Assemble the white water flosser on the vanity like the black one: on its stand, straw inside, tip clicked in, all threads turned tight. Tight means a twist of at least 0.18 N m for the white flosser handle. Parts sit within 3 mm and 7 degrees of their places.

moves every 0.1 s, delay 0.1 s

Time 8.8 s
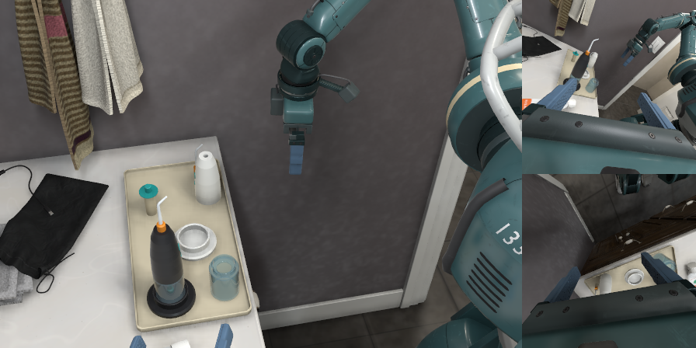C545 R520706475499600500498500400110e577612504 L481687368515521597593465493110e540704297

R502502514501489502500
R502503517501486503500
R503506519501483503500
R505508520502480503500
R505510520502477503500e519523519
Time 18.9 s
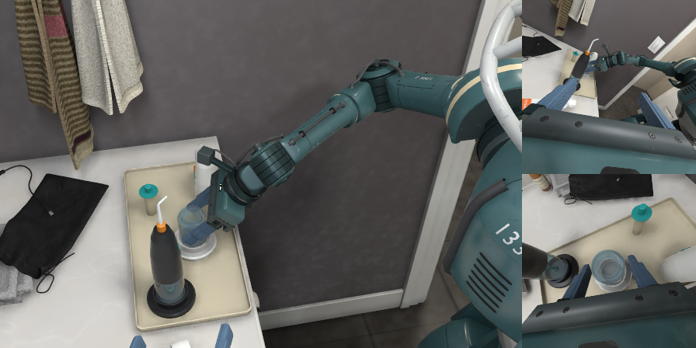C545 R472739458432573503503499600066e563699509 L481687368515521597593465493110e540705297

R505494500 L501504508500499501500
R510488500 L503509517500498501500
R514484500 L507515530499495502500
R513482500 L510520540498492504496
R504479501 L513524546498490506500
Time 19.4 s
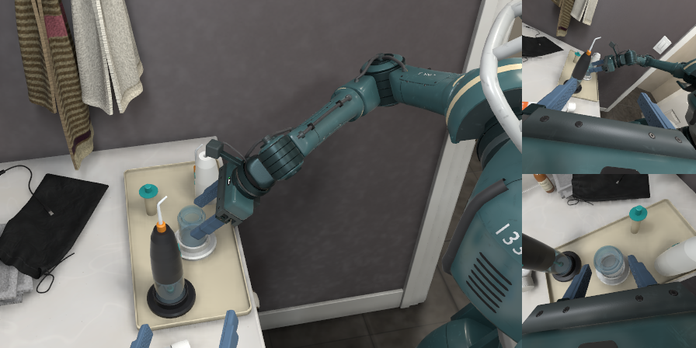C545 R476734458432573503503499600066e565697511 L483692377509523597595467498110e542708299

R494476503 L515525546498488506492
R482471508 L516525546497486506500
R473467513500501500492 L517525546497486507493
R466472520500504502500 L517525545497486508500e516520514
R461482526500508503481 L517527544496485508493e517523520
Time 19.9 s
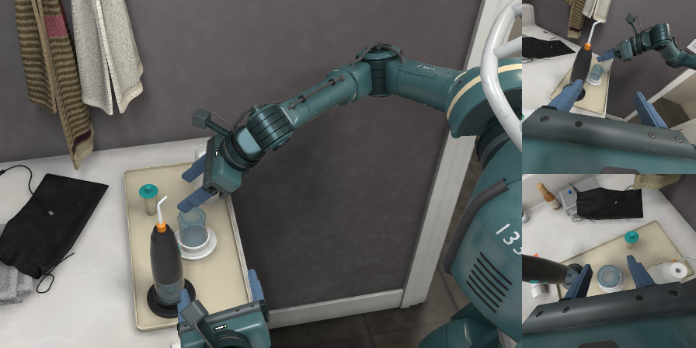C545 R469719462432573503504499600059e561692512 L491706402484527595595479522091e550718302

R461497530500509504500 L515528544496485508500e518525529
R464508530500507504484 L510530543496486507493
R471515526500504503500 L501531543496487507500
R480516519 L490531542496487506500
R490515510 L479529542496489505500
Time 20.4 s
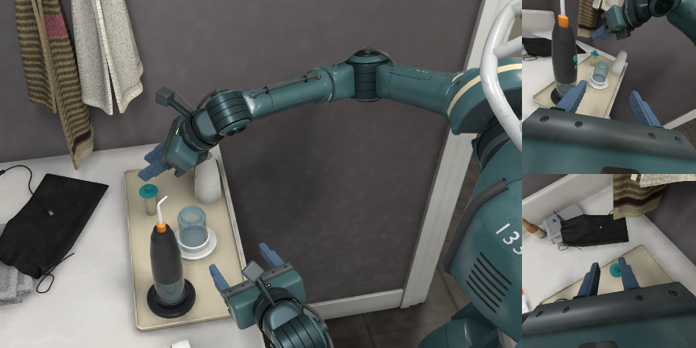C545 R451720476429570511515500599034e555692508 L496721425458529586589493546077e560731319

R497512503 L472525541496491505500
R499508500 L470520539497494503500
R500505500 L472517535
L479512525
L486508515
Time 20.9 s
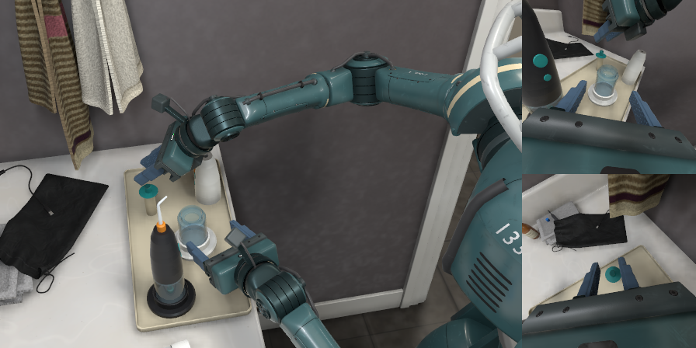C545 R450725478429569511515500599034e555693507 L482732446447530579583499556077e559732344

L492504507
L496502503
hold
hold
hold
R500504500500500500495 L496504503500500501496
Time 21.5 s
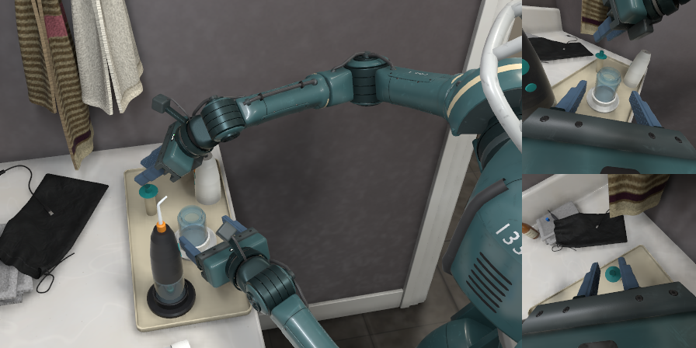C545 R450725478429569511515500599034e555693507 L480734449447530579583499556077e556730349

R500509500500500499489 L493507507500500501489
R501516499 L490509512
R501518500 L488510516
R501515500 L487510518
R500510500 L487508518
